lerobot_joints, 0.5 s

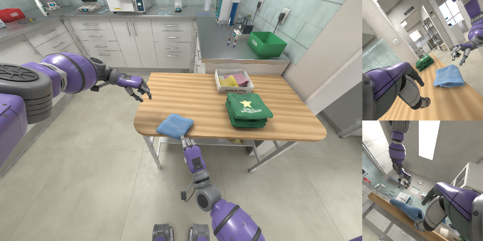R joints 7 15 -34 102 38 29 -36, 416 -9 827, 86 30 -42, 39 14 91, 29, tips 15 16 124, 15 77 126, 7 43 75, -10 40 66. L joints 110 28 -122 33 -1 78 71, 605 172 919, 0 -38 -93, 0 93 -38, 20, tips 15 -22 124, 16 -71 125, 6 -44 74, -10 -40 66. Torso joints 434. Base. Head 0 52. Camera 161 0 1310, 62 0 -78, 0 -100 0
{"right_j1.pos": 7.0, "right_j2.pos": 15.2, "right_j3.pos": -33.9, "right_j4.pos": 102.2, "right_j5.pos": 37.7, "right_j6.pos": 29.5, "right_j7.pos": -36.3, "right_grip.pos": 30, "right_thumb_x.pos": 15.0, "right_thumb_y.pos": 16.4, "right_thumb_z.pos": 124.4, "right_index_x.pos": 15.2, "right_index_y.pos": 77.3, "right_index_z.pos": 125.8, "right_middle_x.pos": 6.6, "right_middle_y.pos": 43.4, "right_middle_z.pos": 74.6, "right_ring_x.pos": -10.0, "right_ring_y.pos": 40.2, "right_ring_z.pos": 65.6, "left_j1.pos": 110.4, "left_j2.pos": 28.4, "left_j3.pos": -121.7, "left_j4.pos": 33.2, "left_j5.pos": -1.5, "left_j6.pos": 78.2, "left_j7.pos": 71.3, "left_grip.pos": 21, "left_thumb_x.pos": 15.0, "left_thumb_y.pos": -22.2, "left_thumb_z.pos": 124.2, "left_index_x.pos": 15.6, "left_index_y.pos": -71.0, "left_index_z.pos": 125.5, "left_middle_x.pos": 6.3, "left_middle_y.pos": -43.6, "left_middle_z.pos": 74.4, "left_ring_x.pos": -10.3, "left_ring_y.pos": -40.4, "left_ring_z.pos": 65.7, "t1.pos": 433.9, "forward.pos": 0.0, "left.pos": 0.0, "turn_left.pos": 0.0, "pan.pos": -0.1, "tilt.pos": 51.7}

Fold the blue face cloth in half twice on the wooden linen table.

{"right_j1.pos": 8.7, "right_j2.pos": 13.3, "right_j3.pos": -34.4, "right_j4.pos": 99.4, "right_j5.pos": 37.2, "right_j6.pos": 30.5, "right_j7.pos": -36.3, "right_grip.pos": 30, "right_thumb_x.pos": 15.2, "right_thumb_y.pos": 16.9, "right_thumb_z.pos": 124.4, "right_index_x.pos": 15.2, "right_index_y.pos": 77.5, "right_index_z.pos": 125.8, "right_middle_x.pos": 6.5, "right_middle_y.pos": 43.6, "right_middle_z.pos": 73.8, "right_ring_x.pos": -10.0, "right_ring_y.pos": 40.9, "right_ring_z.pos": 65.3, "left_j1.pos": 110.3, "left_j2.pos": 28.4, "left_j3.pos": -121.7, "left_j4.pos": 33.1, "left_j5.pos": -1.4, "left_j6.pos": 78.3, "left_j7.pos": 71.3, "left_grip.pos": 21, "left_thumb_x.pos": 15.2, "left_thumb_y.pos": -22.9, "left_thumb_z.pos": 124.3, "left_index_x.pos": 15.5, "left_index_y.pos": -71.1, "left_index_z.pos": 125.4, "left_middle_x.pos": 6.2, "left_middle_y.pos": -43.5, "left_middle_z.pos": 74.4, "left_ring_x.pos": -10.3, "left_ring_y.pos": -40.7, "left_ring_z.pos": 65.0, "t1.pos": 433.9, "forward.pos": 0.1, "left.pos": 0.0, "turn_left.pos": 0.0, "pan.pos": -0.1, "tilt.pos": 51.7}
